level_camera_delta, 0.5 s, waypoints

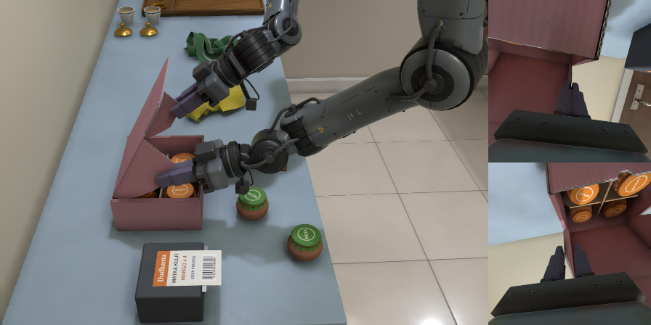R -135 583 902, -78 63 -3, 4 0 -100, 22. L -147 618 709, -96 29 -4, 4 0 -100, 5. Base. Camera 754, 1 63 77, 100 -1 0

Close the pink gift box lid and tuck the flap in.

R534453493504487497538 L500500500500500500495
